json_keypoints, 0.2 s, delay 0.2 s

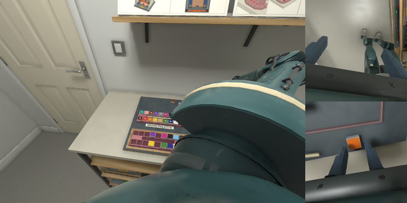R 34 -771 58, -6 -4 -100, 50 -86 0, 35. L 347 350 357, 0 0 -100, 0 -100 0, 110. Base. Head -52 41. Camera 82 -66 590, 47 -59 -66, -78 -62 0
{"right": {"points": [41.8, -765.7, 177.4, 20.2, -747.0, 57.6, 48.0, -794.5, 57.8]}, "left": {"points": [347.0, 349.8, 476.8, 347.4, 284.7, 356.8, 347.2, 414.7, 356.8]}, "base": [0.0, 0.0, 0.000], "head": [-0.902, 0.721]}

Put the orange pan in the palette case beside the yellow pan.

{"right": {"points": [41.5, -763.1, 170.2, 19.7, -744.9, 50.4, 47.5, -792.3, 50.8]}, "left": {"points": [346.9, 349.9, 476.6, 347.3, 284.9, 356.6, 347.1, 414.9, 356.6]}, "base": [-0.1, -0.1, 0.000]}
